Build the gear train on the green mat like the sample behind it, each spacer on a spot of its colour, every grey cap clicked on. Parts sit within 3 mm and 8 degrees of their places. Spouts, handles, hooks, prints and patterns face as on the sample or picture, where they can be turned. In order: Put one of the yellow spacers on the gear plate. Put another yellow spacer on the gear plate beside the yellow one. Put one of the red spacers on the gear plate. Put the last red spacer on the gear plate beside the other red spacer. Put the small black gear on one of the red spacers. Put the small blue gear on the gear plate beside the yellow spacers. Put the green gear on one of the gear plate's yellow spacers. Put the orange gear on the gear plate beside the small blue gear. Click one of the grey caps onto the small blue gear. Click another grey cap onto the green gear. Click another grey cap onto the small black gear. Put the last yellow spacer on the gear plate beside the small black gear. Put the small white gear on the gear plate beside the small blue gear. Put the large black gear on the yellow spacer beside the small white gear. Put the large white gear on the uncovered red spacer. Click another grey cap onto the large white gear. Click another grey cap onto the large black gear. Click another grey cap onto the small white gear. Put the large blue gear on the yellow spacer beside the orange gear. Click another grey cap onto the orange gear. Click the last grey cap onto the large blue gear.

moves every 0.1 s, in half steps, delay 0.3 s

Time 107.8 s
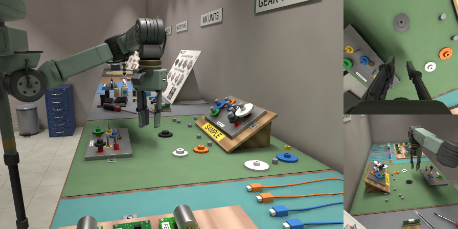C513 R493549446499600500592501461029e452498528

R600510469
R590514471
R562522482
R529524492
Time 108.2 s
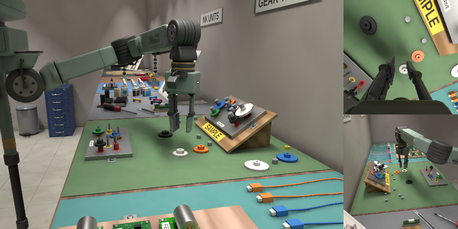C513 R512550439499600500592501461029e461501512

R510516497
hold
hold
hold
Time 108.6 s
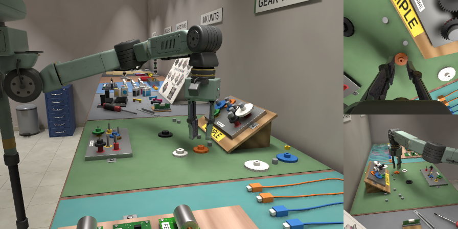C513 R520554437499600500592501461029e463503506

hold
R498516499
R500532497500500500495
R500536497
R500526500
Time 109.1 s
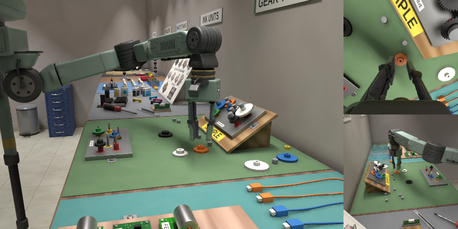C513 R520557436500600500592500461029e463504506

R500512500
hold
R500500500
R500500500500500500475
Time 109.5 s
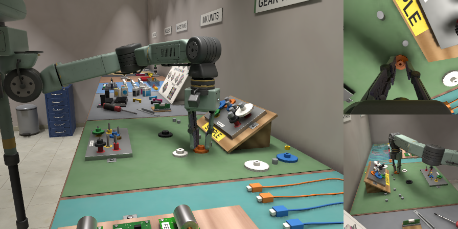C513 R520561436500600500592500461024e464507507

hold
R500500500
hold
hold
hold
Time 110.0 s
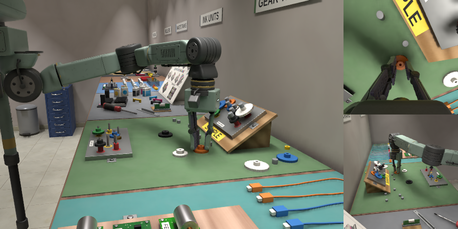C513 R520561436500600500592500461016e464507507

hold
hold
R491480505
R475462513
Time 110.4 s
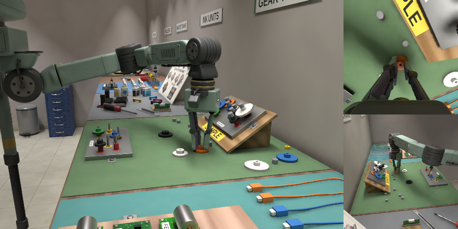C513 R520561436500600500592500461015e464507507

R444458527
R414468540
R401476547
R396478549
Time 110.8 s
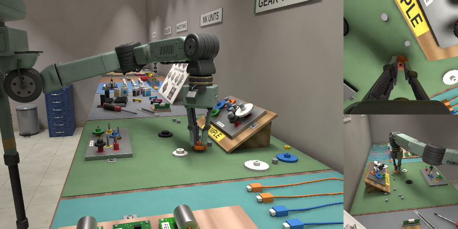C513 R517556438500600500592500461015e461503512

R396480549
R394480549
R396482549
R394482552
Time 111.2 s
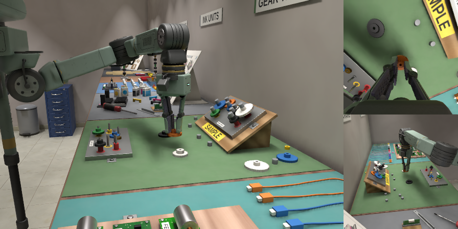C513 R493550449501600500592499461015e451498530

R395482551
R398484547
R414496540
R432508533
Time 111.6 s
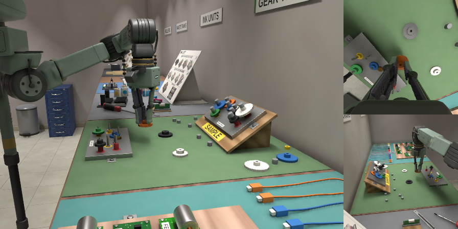C513 R472547460501600500592499461015e439496544

R461516518
R485518506
hold
R501504498
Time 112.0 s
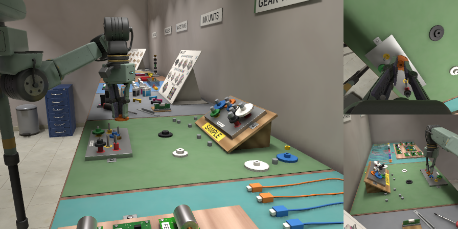C513 R458547467501600500592499461015e429497552

hold
hold
hold
hold
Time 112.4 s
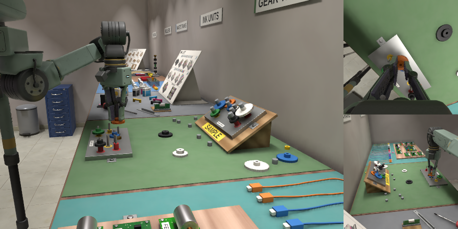C513 R457549467500600500592500461015e430497552

hold
R500514500
R500526500
R500534500
R500532500
R500530500
R500522500
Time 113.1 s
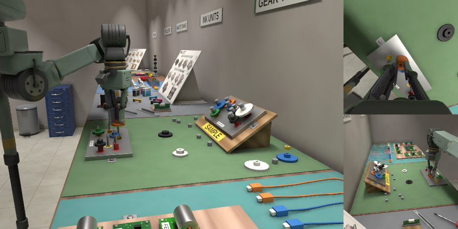C513 R457552467500600500592500461015e430499553

R500512500
hold
hold
R500502500500500500510
